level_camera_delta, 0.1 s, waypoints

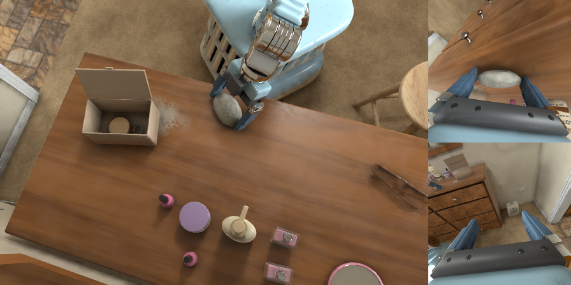R -317 740 1000, -31 40 -87, -93 6 36, 94. L -24 799 316, -45 84 -30, 56 0 -83, 94. Camera 1679, -7 96 28, 100 7 0

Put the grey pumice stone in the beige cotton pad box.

R500500500 L500500501500500500460
